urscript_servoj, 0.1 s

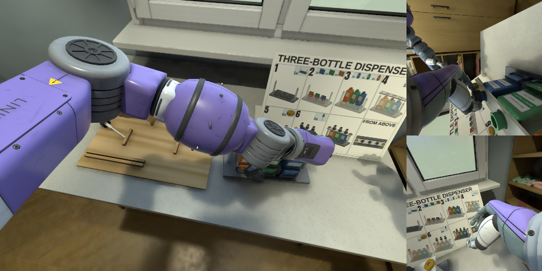R joints 110 115 -104 124 54 -28 88, 398 -445 241, 44 45 -78, 71 -71 0, 32, tips 15 24 124, 24 71 125, 6 70 125, -10 40 66. L joints 103 2 -112 98 7 -31 15, 432 -249 162, 74 -34 -58, 42 91 1, 14, tips 15 -26 124, 15 -66 125, 6 -45 63, -10 -43 55. Torso joints 456. Base. Head 3 54. Camera 148 4 572, 58 3 -81, 5 -100 0
servoj([1.9244, 2.0045, -1.8203, 2.1691, 0.9499, -0.4823, 1.5286]) # right
rq_move(170) # right
set_thumb([0.015, 0.024, 0.124]) # right
set_index([0.024, 0.071, 0.125]) # right
set_middle([0.006, 0.070, 0.125]) # right
set_ring([-0.010, 0.040, 0.066]) # right
servoj([1.7954, 0.0334, -1.9560, 1.7140, 0.1237, -0.5458, 0.2671]) # left
rq_move(217) # left
set_thumb([0.015, -0.026, 0.124]) # left
set_index([0.015, -0.066, 0.125]) # left
set_middle([0.006, -0.045, 0.063]) # left
set_ring([-0.010, -0.043, 0.055]) # left
set_torso([0.456])
set_base([0.000, 0.000, 0.0000])
set_head([0.0507, 0.9479])

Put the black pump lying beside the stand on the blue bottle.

rq_move(171) # right
set_index([0.024, 0.070, 0.125]) # right
servoj([1.7921, 0.0336, -1.9552, 1.7163, 0.1147, -0.5530, 0.2645]) # left
rq_move(255) # left
set_thumb([0.016, -0.035, 0.122]) # left
set_index([0.016, -0.058, 0.123]) # left
set_head([0.0491, 0.9461])
